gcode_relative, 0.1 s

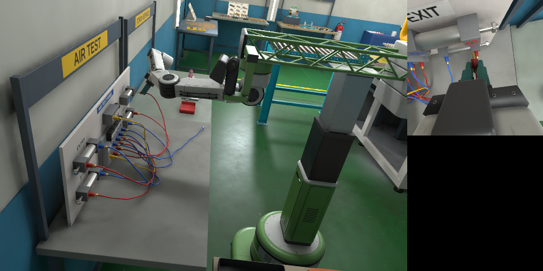R 879 -368 249, 49 0 -87, 0 -100 0, 14. Base. Camera 546 1331 953, -2 -87 -49, -99 -4 12

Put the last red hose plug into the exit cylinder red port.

G91 G1 X1.2 Y-0.1 Z0.1 A0.0 B0.0 C0.0 S0.3
